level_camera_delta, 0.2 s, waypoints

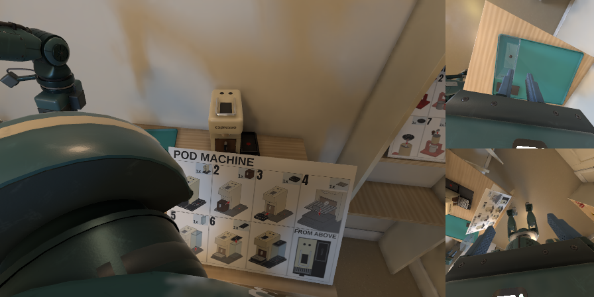R 335 -45 110, 0 100 0, 64 0 -77, 110. L -405 330 457, -21 98 0, -3 -1 100, 26. Base. Head 50 41. Camera 587, 0 66 75, 100 0 0

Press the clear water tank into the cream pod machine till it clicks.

R499500500500500500500 L499500500500500500500 B511489507
